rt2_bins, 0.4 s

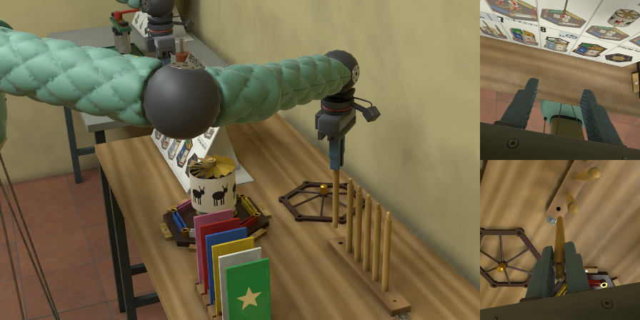R 840 -369 221, 1 0 -100, -72 -69 0, 13. L 607 223 272, 0 0 -100, 0 -100 0, 50. Base. Camera 193 -1670 920, 28 86 -43, 94 -33 -4

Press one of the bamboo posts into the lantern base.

0 82 168 168 128 128 128 255 128 128 128 128 128 128 138 128 128 128
